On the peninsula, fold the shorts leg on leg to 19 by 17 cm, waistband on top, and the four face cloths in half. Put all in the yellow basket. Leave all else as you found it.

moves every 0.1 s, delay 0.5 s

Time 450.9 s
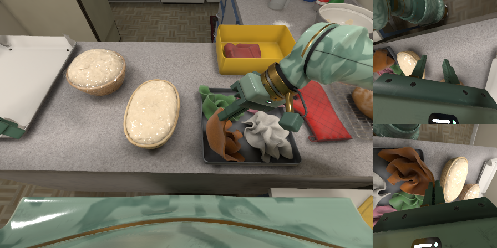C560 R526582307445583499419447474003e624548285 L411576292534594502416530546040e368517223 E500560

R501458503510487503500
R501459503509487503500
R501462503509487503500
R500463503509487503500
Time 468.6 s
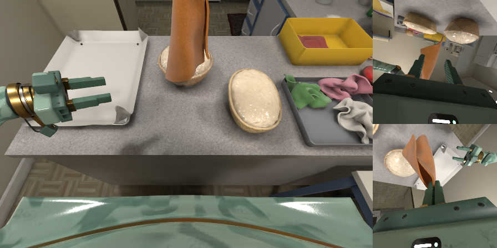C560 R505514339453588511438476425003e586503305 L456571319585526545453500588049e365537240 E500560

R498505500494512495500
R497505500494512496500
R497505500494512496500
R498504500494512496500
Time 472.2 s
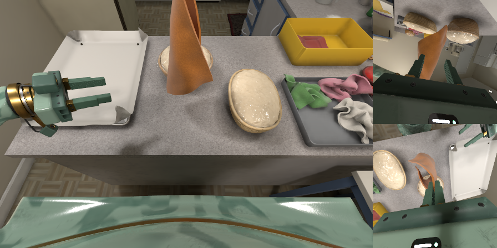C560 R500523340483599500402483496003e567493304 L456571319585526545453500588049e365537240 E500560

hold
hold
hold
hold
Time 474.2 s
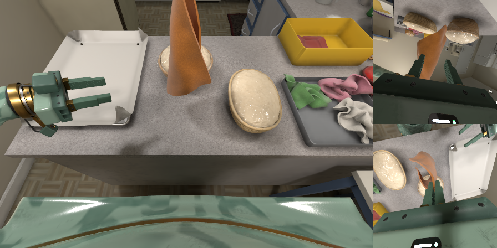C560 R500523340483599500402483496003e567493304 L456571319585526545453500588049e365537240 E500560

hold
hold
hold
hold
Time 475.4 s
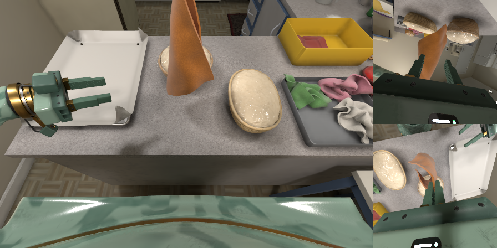C560 R500523340483599500402483496003e567493304 L456571319585526545453500588049e365537240 E500560

hold
hold
hold
hold
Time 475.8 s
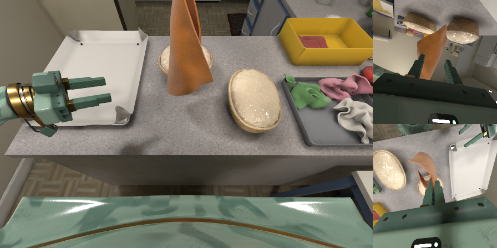C560 R500523340483599500402483496003e567493304 L456571319585526545453500588049e365537240 E500560

hold
R505505497500494497500
R510511495501487494500
R511513494501484492500
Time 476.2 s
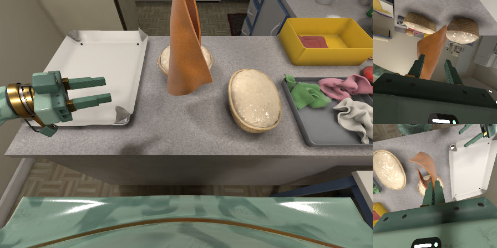C560 R500523340483599500402483496003e567493304 L456571319585526545453500588049e365537240 E500560

R510511495501484492500
R508508496502484492500e496507505
R506504498502484493500e494512507
R503502499501481495500e494509505
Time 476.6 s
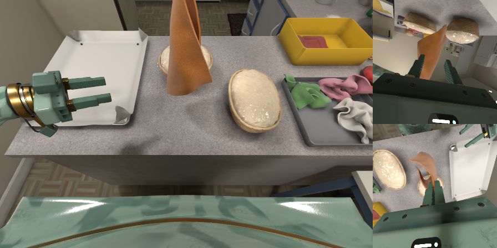C560 R501524340484599499402484492003e567494304 L456571319585526545453500588049e365537240 E500560

R501501500501478498500
R500499499501476500500e500500500
R500500499500475500500
R500499499500469500500e499498499
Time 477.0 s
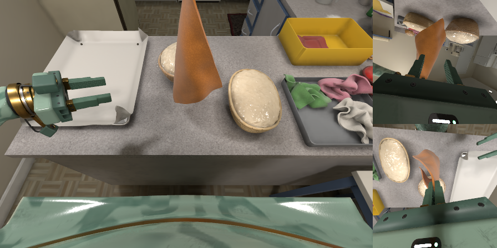C560 R505529338495600499405495469003e568496306 L456571319585526545453500588049e365537240 E500560

R500500500500462500500e500498499
R501499500501459500500e501498499
R500499499501459500500e500500500
R500499499500458500500e499500500
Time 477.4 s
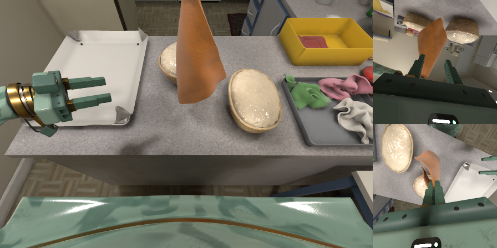C560 R505530338500600500419500442003e567499307 L456571319585526545453500588049e365537240 E500560

R500500499500458500500e500500500
R500500500500458500500e501500499
R500499500500459500500e500500499
R500499499500458501500e500500500
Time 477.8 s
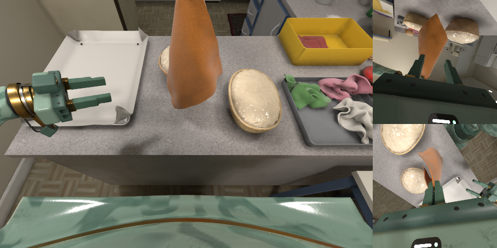C560 R506530338500600500458500409002e567498307 L456571319585526545453500588049e365537240 E500560

R500499499501458501500e502500500
R501499500501458500500e501500500
R500500499500458500500e500500500
R500500499500459500500e500500500
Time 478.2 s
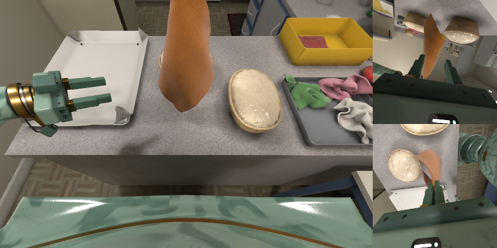C560 R506530338500600500518500402002e566498307 L456571319585526545453500588049e365537240 E500560

R500500500500458500500e500499499
R500499500501458501500e501500500
R500499499501460501500e501501501
R501499499500469500500e500500500
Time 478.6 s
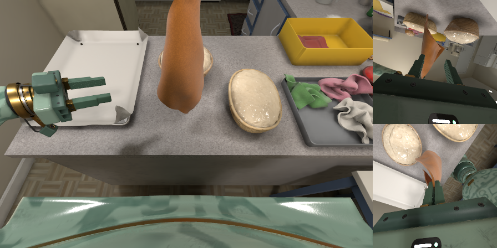C560 R506529338500600500571500430002e566498307 L456571319585526545453500588049e365537240 E500560

R501500500500478500500
R500500500500483500500e500500500
R500500500500484500500
R500499499500484500500e500499499
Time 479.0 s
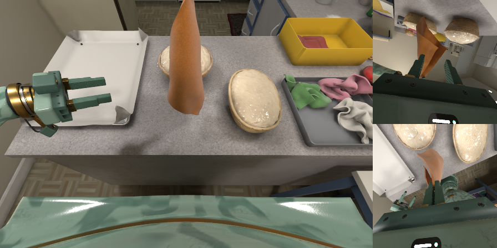C560 R505530338500600500599500483002e566498307 L456571319585526545453500588049e365537240 E500560

R500499499500485500500
R500499499500491500500
hold
R501500500500499500500
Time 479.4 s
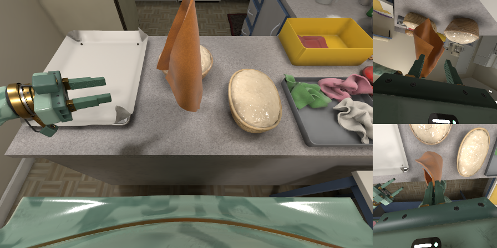C560 R506530338500600500598500520002e567499307 L456571319585526545453500588049e365537240 E500560

R501500500
hold
hold
hold
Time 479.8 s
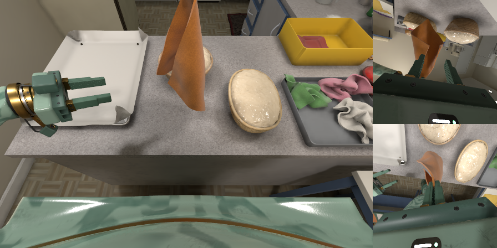C560 R505529338500600500592500538002e566499307 L456571319585526545453500588049e365537240 E500560

hold
R500500498
hold
hold
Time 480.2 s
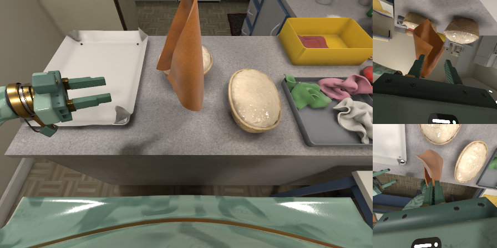C560 R506530338500600500592500539002e566499307 L456571319585526545453500588049e365537240 E500560

hold
hold
hold
hold
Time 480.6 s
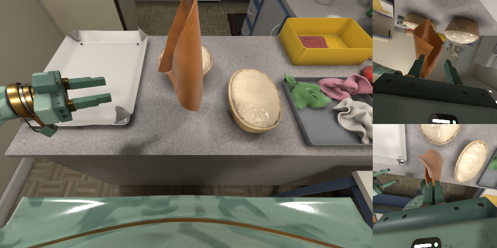C560 R505530338500600499592500539002e566499307 L456571319585526545453500588049e365537240 E500560

hold
hold
hold
hold
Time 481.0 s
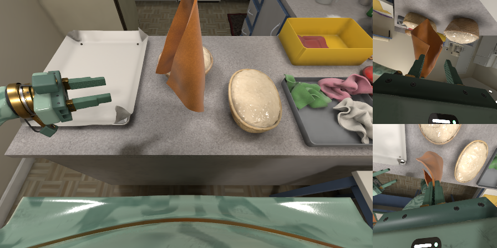C560 R505530338500600499592500539002e566499307 L456571319585526545453500588049e365537240 E500560

hold
hold
hold
hold
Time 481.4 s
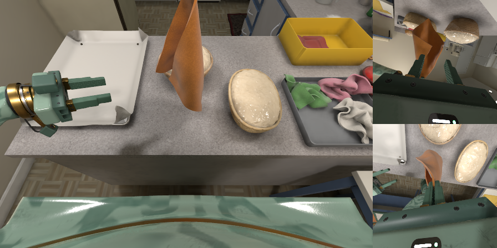C560 R505530338500600499592500539002e566499307 L456571319585526545453500588049e365537240 E500560

hold
hold
hold
hold
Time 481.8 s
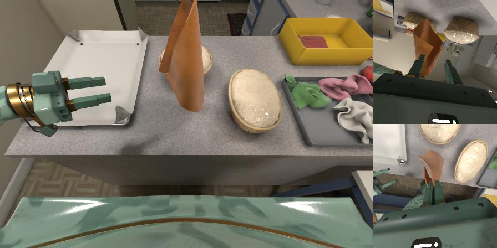C560 R505530338500600499592500539002e566499307 L456571319585526545453500588049e365537240 E500560

hold
hold
hold
hold
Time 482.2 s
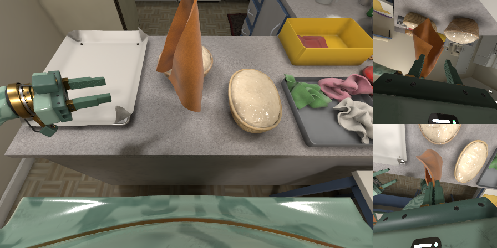C560 R505530338500600499592500539002e566499307 L456571319585526545453500588049e365537240 E500560

hold
hold
hold
hold
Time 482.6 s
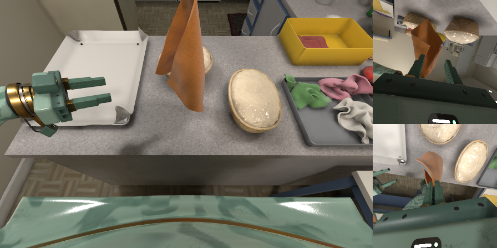C560 R505530338500600499592500539002e566499307 L456571319585526545453500588049e365537240 E500560

hold
hold
hold
hold
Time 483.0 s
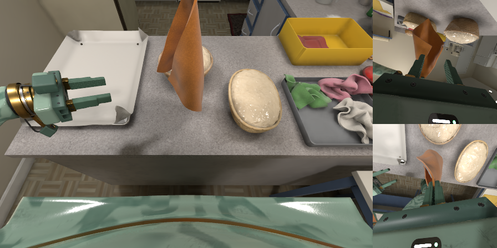C560 R505530338500600499592500539002e566499307 L456571319585526545453500588049e365537240 E500560

hold
hold
hold
hold
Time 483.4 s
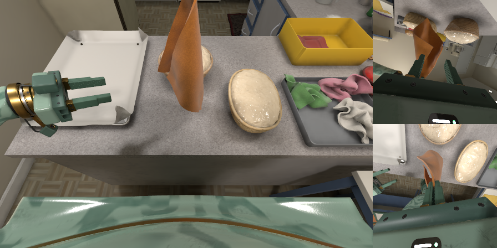C560 R505530338500600499592500539002e566499307 L456571319585526545453500588049e365537240 E500560

L513501515499499501500
L526503529499499502496e507496548
L532504535499499503500e510497555
R501500501 L530505532499498502500e514497551
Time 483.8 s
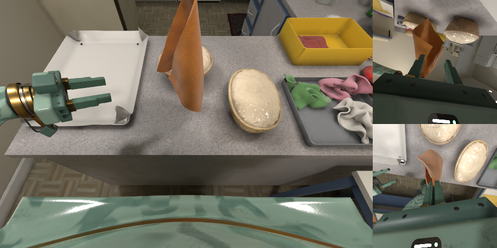C560 R505530338500600499592500539002e566499307 L456571319585526545453500588049e365537240 E500560

L528504527499497502500e516493546
L526505522499498502497
L526506519
L525508517
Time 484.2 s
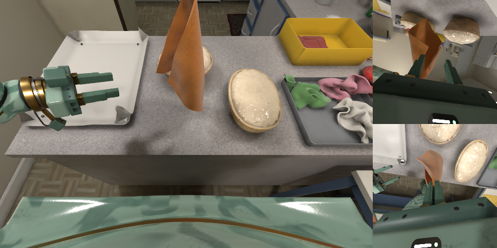C560 R505530338500600500592500539002e567499307 L461571325585528545453500588045e367536250 E500560

L524508514
L522508512
L517508509
L512506506
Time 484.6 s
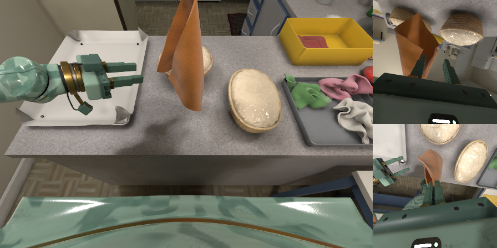C560 R506530338500600500592500539002e566499307 L473573337583531547451500587042e373534270 E500560

L506502502
hold
hold
L500499500500499500478
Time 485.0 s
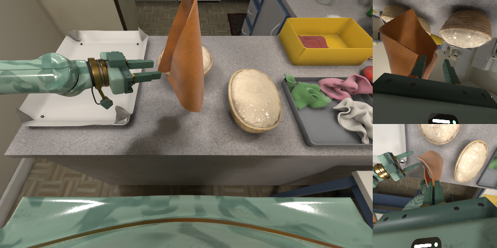C560 R505530338500600499592500539002e566499307 L483577344583531547451500587042e380534282 E500560

hold
hold
L500500499
L500500499500501500480
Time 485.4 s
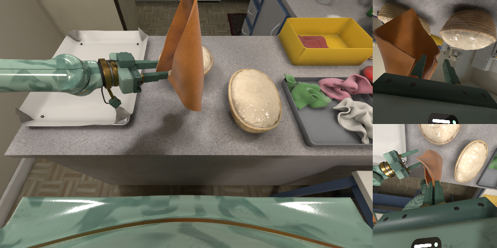C560 R505530338500600499592500539002e566499307 L486578345583531547451500587042e383534286 E500560

hold
hold
hold
hold
